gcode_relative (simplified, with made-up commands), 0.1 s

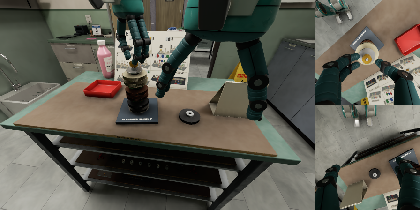R 368 53 195, 0 0 -100, 0 100 0, 126, tips 0 -75 146, 12 74 147, -12 74 147. L 462 268 212, 0 1 -100, 35 94 1, 37, tips 0 27 145, 12 -26 146, -12 -26 146. Base. Camera 184 41 306, 70 38 -60, 47 -88 0

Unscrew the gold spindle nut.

T2 G91 G1 X-0.4 Y0.1 Z-6.0 A0.0 B-0.1 C-3.1 S38.6
